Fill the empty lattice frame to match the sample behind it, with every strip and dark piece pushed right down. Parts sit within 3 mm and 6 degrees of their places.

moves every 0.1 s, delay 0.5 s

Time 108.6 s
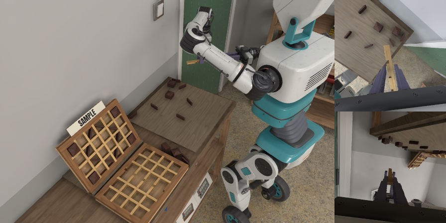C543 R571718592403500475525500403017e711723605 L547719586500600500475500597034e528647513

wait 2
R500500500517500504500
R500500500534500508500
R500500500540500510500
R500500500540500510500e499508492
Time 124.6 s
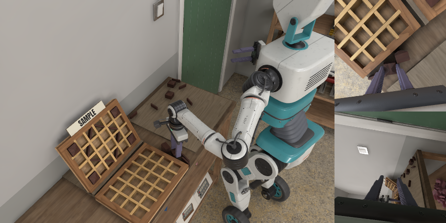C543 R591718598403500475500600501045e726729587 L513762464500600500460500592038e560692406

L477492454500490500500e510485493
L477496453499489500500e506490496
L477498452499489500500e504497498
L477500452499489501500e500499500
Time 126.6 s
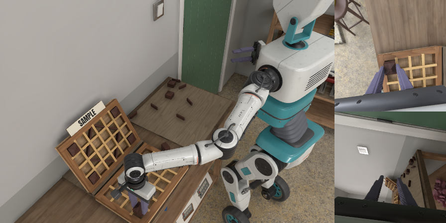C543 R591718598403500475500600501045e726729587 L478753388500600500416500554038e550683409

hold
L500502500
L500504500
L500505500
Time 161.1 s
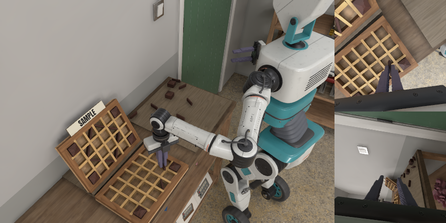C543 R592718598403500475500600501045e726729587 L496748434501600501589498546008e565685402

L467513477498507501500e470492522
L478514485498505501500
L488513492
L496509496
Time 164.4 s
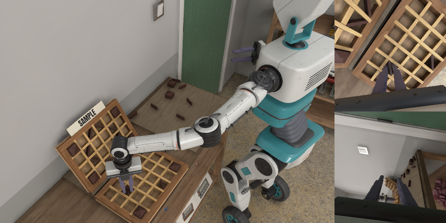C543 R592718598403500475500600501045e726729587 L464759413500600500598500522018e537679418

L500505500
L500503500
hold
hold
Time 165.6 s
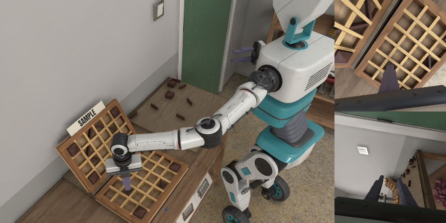C543 R591718598403500475500600500045e726729587 L464755414500600500598500521000e538679418

L519501550501507499532
L518500551501507499500e494501505
L518500551501506499500
L517500550501506499500
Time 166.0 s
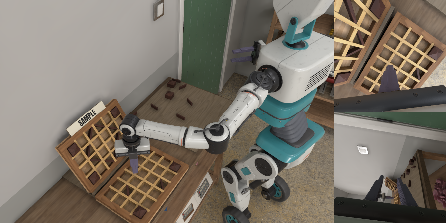C543 R592718598403500475500600501045e726729587 L471751432499600499599501513006e544681413

L517501550501507499500
L517500550501507500500
L516500550500506500500
L515500551500506499500
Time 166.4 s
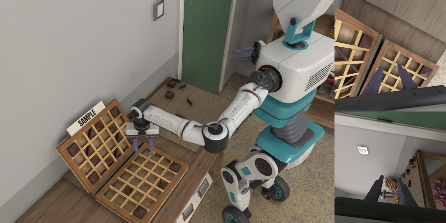C543 R592718597403500475500600501045e726729587 L479751454499600499600501503049e543680413

L515500551501507499500
L515500550501507500500
L514500550501506500500
L513500551500506500500
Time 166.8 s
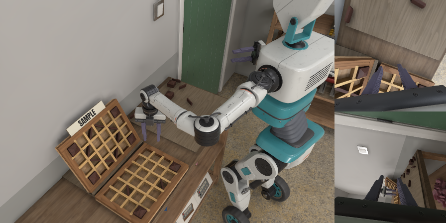C543 R591718598403500475500600501045e726729587 L486751476499600500600501493049e537678419

L512500551500507500500e480490541
L512500551501507500500e483487542
L512499551501506500500e485491544
L511499551501506500500e488494546
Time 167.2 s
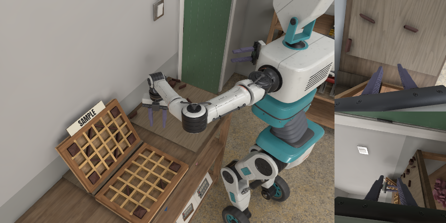C543 R592718597403500475500600501045e726729587 L493751499500600499599500483049e527674430

L511500552501507500500
L510500552501507500500
L511500552501506500500
L510500551501506500500
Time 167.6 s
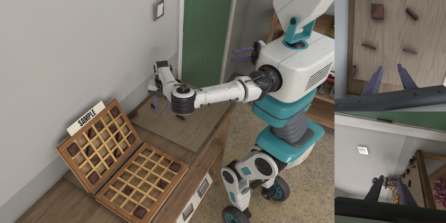C543 R592718598403500475500600500045e726729586 L498751521500600499596500474049e518670448

L508501546500506500500
L506503539500505500500
L504505527501503501500
L503507516501502501500
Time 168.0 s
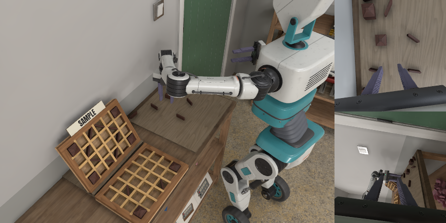C543 R592718598403500475500600501045e726729587 L502751544500600499593499464049e513668469

L501505507
hold
hold
hold
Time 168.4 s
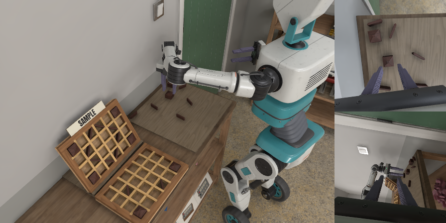C543 R592718598403500475500600501045e726729587 L505752563501600499590499457049e514669489

hold
L500506500
L500511500500501500500
L500513499
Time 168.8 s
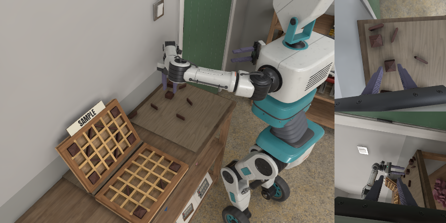C543 R592718598403500475500600501045e726729587 L506754566500600499590500456049e515670493

L500511500
L500508500
L500505500
hold
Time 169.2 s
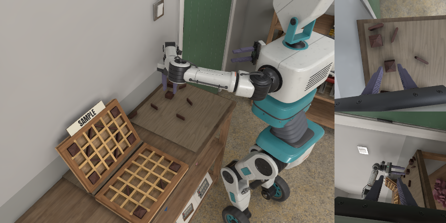C543 R592718598403500475500600501045e726729587 L506755565500600499590500456049e515670493

L500501500
L500500500500500500460
L500500500500500500460
L500500500500500500460
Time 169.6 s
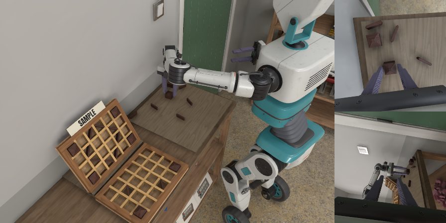C543 R592718598403500475500600501045e726729587 L506759565500600499589500455049e515672494

L500500500500500500460
L500500500500500500490
L500500500500500500490
L500500500500500500490
hold
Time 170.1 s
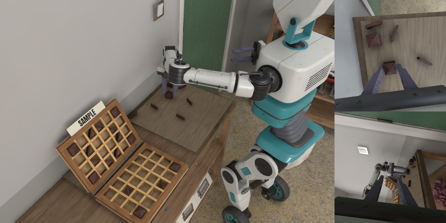C543 R592718598403500475500600501045e726729587 L506760565500600499589500455045e515673494

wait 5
L500490500
L499479498
L497472489
L494472477e496485474
L490479464500501499500e495489464
L488488454500502499500e496494455
L488496449
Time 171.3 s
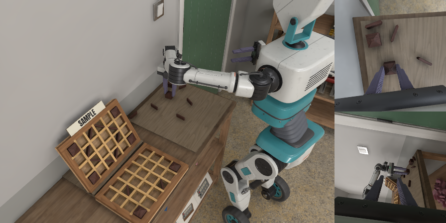C543 R591718598403500475500600501045e726729587 L506758565500600499589500455038e515672493

L487499449499501500500
L487500449499502500500
L487499449
L487500449499501500500
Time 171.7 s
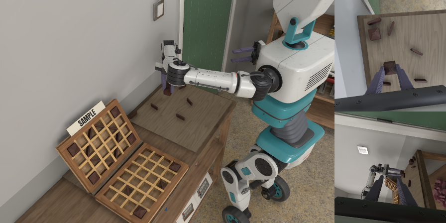C543 R592718598403500475500600500045e726729587 L503747556500600500589500455038e513667483

L487500450
L487500450499502500500
L487500449
L487500449499501500500
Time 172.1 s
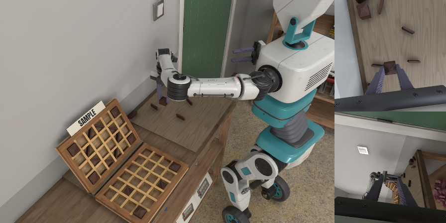C543 R592718598403500475500600500045e726729587 L498746534500600500588500452038e514667461

L487500450499501500500
L487500450
L486500449499501500500
L486501449500502500500
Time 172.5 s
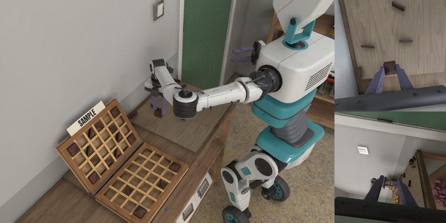C543 R592718598403500475500600500045e726729587 L492746511500600500587500450038e520671442

L488504450e521511479
L489508456499501500500e516511485
L490512465499501500500
L494514477
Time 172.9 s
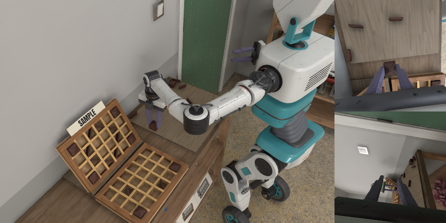C543 R592718598403500475500600501045e726729587 L487746489500600500586500449038e529675427

L497513489
L499508496
hold
hold
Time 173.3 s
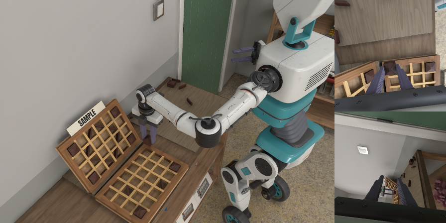C543 R592718597403500475500600501045e726729587 L482748468500600500585500447038e538679418

hold
L500501501
L500503501
L500505500
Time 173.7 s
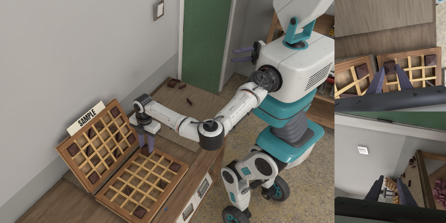C543 R592718598403500475500600501045e726729587 L480753461500600499585500447038e540680416

L500505500
L500504500
L500502501
L500501500
L500501499
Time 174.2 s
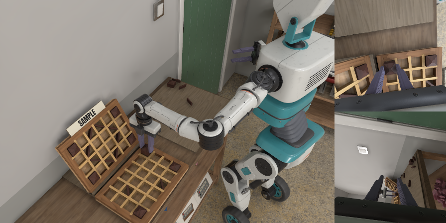C543 R592718598403500475500600501045e726729587 L480754461500600499585500447038e540680416

L500503498
L500505499
L501505500
L501505501
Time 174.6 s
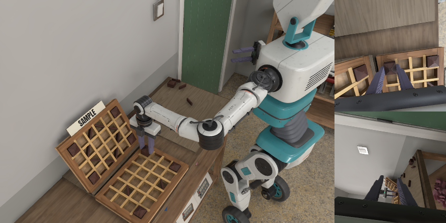C543 R592718597403500475500600501045e726729587 L480755461500600499585500447038e540680416

L501506500
L500506500
L500505500
L500504500
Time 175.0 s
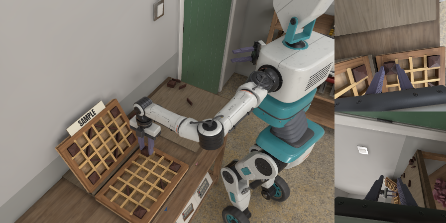C543 R592718598403500475500600501045e726729587 L480757461500600500585500447038e540680416

hold
hold
L500501500500501500510
L500500500
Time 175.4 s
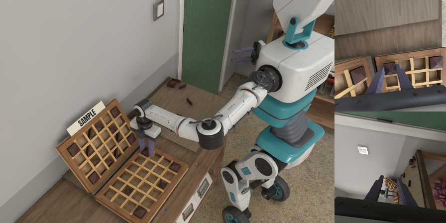C543 R592718598403500475500600501045e726729587 L480759461500600499585500447038e539679417

hold
hold
hold
hold
hold
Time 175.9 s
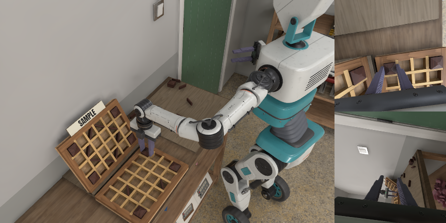C543 R592718598403500475500600501045e726729587 L480759461500600499584500446038e539679417

hold
L500490500
L501481502
L504480515500504500500
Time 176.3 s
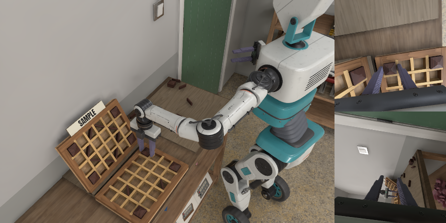C543 R592718598403500475500600501045e726729587 L480759461500600499584500446048e539679417

L508484530500508501500
L511491542500511502500
L513497548500512502471
L514500550501513502500
L514500550501513501500
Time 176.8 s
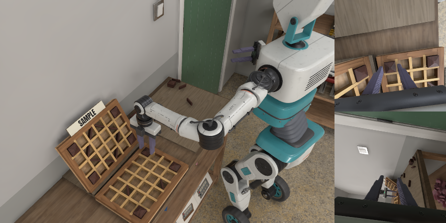C543 R592718597403500475500600501045e726729587 L481754462499600500584500446048e540679416

L514500550501513502500
L514500550500513502500
L514499550500513502500
L514500550500513502500e481490535
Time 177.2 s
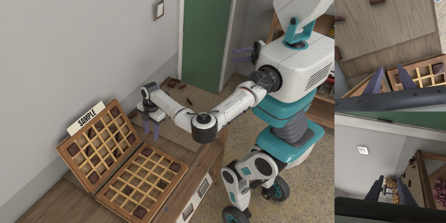C543 R592718598403500475500600501045e726729587 L485751481496600500573502432048e534677421

Re501498502 L514500550501513502500e483489538
L513500550501513502500
L513499550500513502500
L513500550500513502500
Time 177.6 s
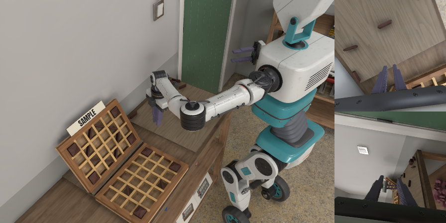C543 R592718597403500475500600501045e726729587 L491751503494600500558504419019e525674432

L514500550500513503500
L514500550500513503500e495494547
L514500550500513502500e498494547
L513499549499513502500e502495549
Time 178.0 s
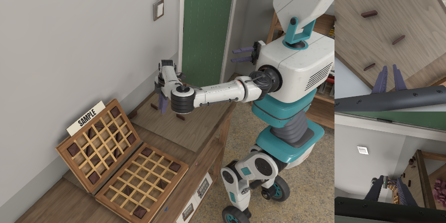C543 R592718597403500475500600500045e726728587 L497751525491600502541505409019e517670449

L513500549499513503500
L513499550500513503500
L514499550500513503500
L514500550499512503500
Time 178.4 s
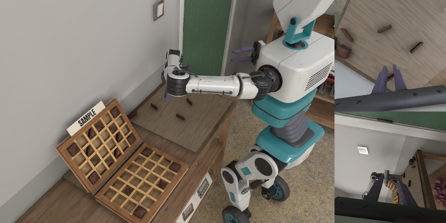C543 R592718598403500475500600501045e726728587 L503751547487599503522505403019e513667470

L514500550499512503500
L513500549499513503500
L512502544499512503500
L510505538500510502500
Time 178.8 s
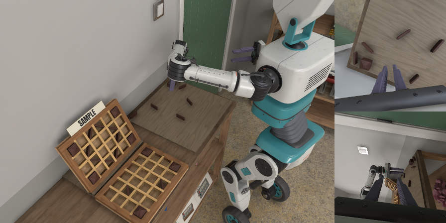C543 R592718598403500475500600501045e726728588 L508751569485599504502504400019e515666491

L506508525500506502500
L502509514500503501500
L500506506501502501500
hold
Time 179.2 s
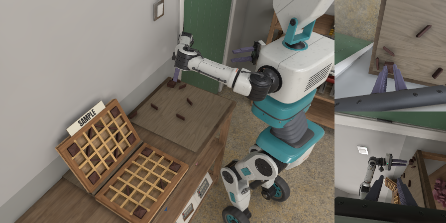C543 R592718598403500475500600501045e726728588 L514751591482598504483501401019e523668512

hold
hold
hold
hold
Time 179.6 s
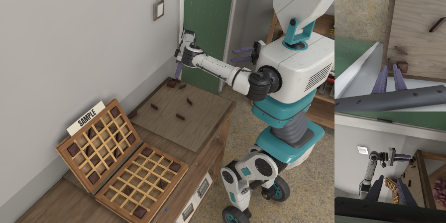C543 R592718598403500475500600501045e726728588 L516754600480598505475500403019e530672524

L499505500500501500500
L498510500
L498514500499501500500
L498515501
L498512501
L499507501
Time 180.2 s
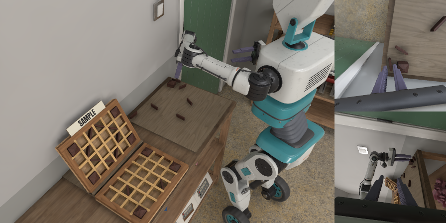C543 R592718598403500475500600501045e726729588 L516754601480598506475500403019e530672523

L500503500
hold
hold
L499500500501500500481
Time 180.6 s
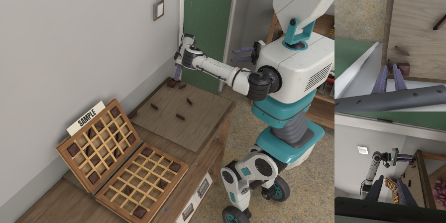C543 R592718598403500475500600501045e726729588 L515760601480598505473499404019e531675525

hold
hold
hold
hold
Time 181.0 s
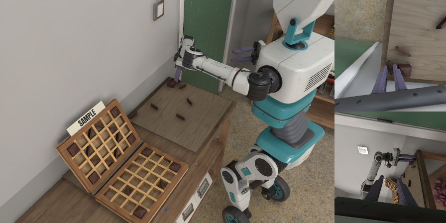C543 R592718598403500475500600501045e726729588 L515762601480598505473499404019e531676525

hold
hold
hold
L500490500
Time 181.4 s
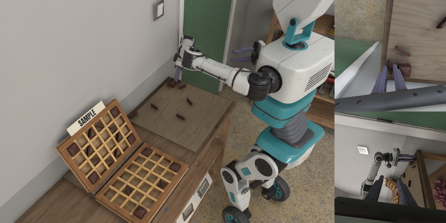C543 R592718598403500475500600501045e726729588 L515762601480598506473500404012e530676524

L500479498
L499472488500499500500
L498472475499498499500
L496479461499497499500
L495488451499496499500e477483458
L493495446499495499500
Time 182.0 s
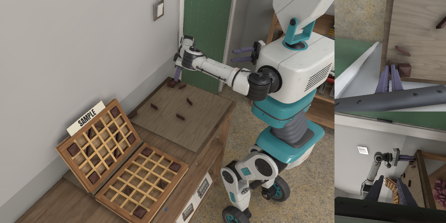C543 R591718598403500475500600500045e726729588 L515760601480598506473500404008e530675524

L493498446499495499500
L492501446499495500500
L491501446499495500500
L490501446499496499500
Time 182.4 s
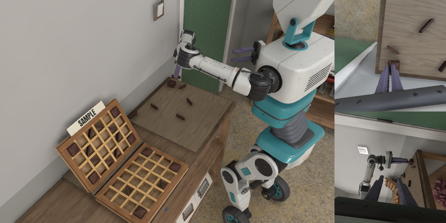C543 R592718598403500475500600500045e726729588 L514749591480598506476500403008e523667514

L489500447499496499500
L488500447499495500500
L488501448499495500500
L487501448499495500500e506505450
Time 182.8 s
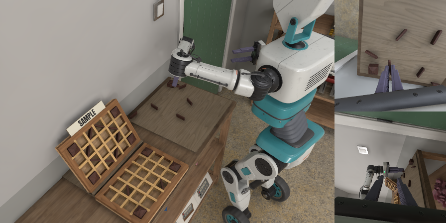C543 R592718598403500475500600501045e726728587 L511747568479598504482501402008e515663492

L486501448499495500500e510506450
L485500449499495500500
L485500449499496500500
L483499449499496500500
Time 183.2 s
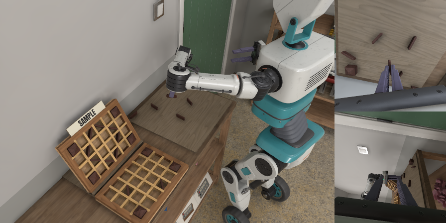C543 R592718598403500475500600500045e726728587 L507747544480598503489501401008e513665470

L483500449499495500500
L482500450499495500500
L481500450500495500500
L480500450500495500500e528518469
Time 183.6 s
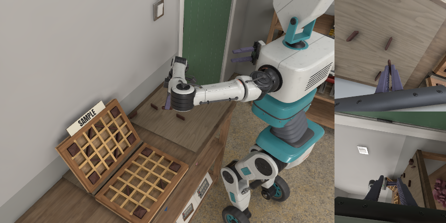C543 R592718597403500475500600500045e726728587 L502748522480598501496500400008e518668447

L479501450499495500500
L478501452499496501500
L478500452499496501500
L477500452499495500500
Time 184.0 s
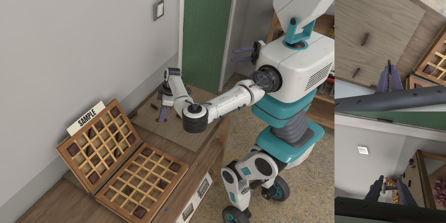C543 R592718598403500475500600501045e726728587 L494747499480598500503500400008e529675428

L476500452499495500500e515509490
L475500453499495501500
L475501454499496501500
L477503458499496501500
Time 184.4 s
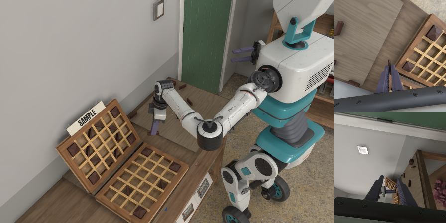C543 R592718598403500475500600500045e726728587 L485748478480598499510501400008e541682416

L480506465500496501500e502502499
L487509477e501504500
L492510488
L497506495
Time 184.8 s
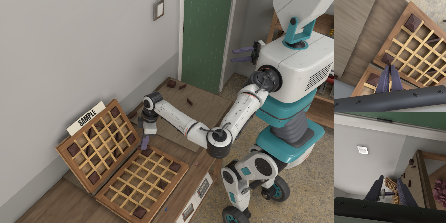C543 R592718598403500475500600501045e726728587 L475748456480598497517500401008e547685411

hold
hold
hold
L500501501
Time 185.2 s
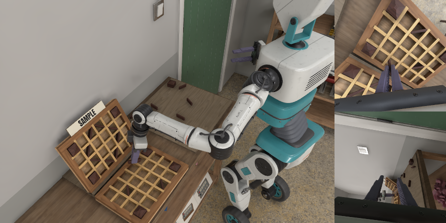C543 R592718597403500475500600501045e726728587 L467750441480598496521501402008e548685411

L500504501
L500506500
L500506500
L500506500
L500505500
